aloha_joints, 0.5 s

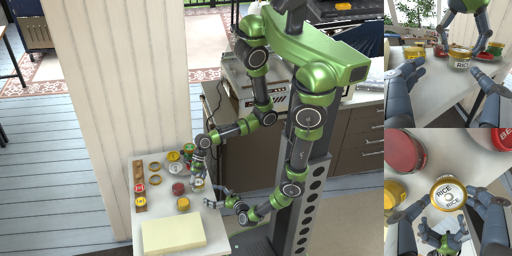R joints 0 -21 106 29 -56 131, 370 -176 921, -1 -1 -100, -77 -64 2, 63, tips 0 -40 145, 12 40 146, -12 40 146. L joints -36 -4 40 125 -67 -61, 333 -92 899, 71 -71 -1, -71 -71 0, 87, tips 0 53 146, 12 -51 147, -12 -51 147. Torso joints 831. Base. Camera 764 1059 2336, -23 -74 -63, -94 33 -5
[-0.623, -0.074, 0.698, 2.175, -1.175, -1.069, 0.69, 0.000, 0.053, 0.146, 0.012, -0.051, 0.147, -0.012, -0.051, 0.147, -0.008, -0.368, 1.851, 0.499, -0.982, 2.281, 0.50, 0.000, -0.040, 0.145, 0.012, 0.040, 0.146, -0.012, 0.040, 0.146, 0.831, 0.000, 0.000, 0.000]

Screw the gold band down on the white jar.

[-0.622, -0.076, 0.703, 2.173, -1.174, -1.066, 0.70, 0.000, 0.053, 0.146, 0.012, -0.052, 0.147, -0.012, -0.052, 0.147, -0.094, -0.402, 1.860, 0.231, -0.788, 2.782, 0.38, 0.000, -0.008, 0.137, 0.012, 0.014, 0.141, -0.012, 0.013, 0.141, 0.830, 0.000, 0.000, 0.000]
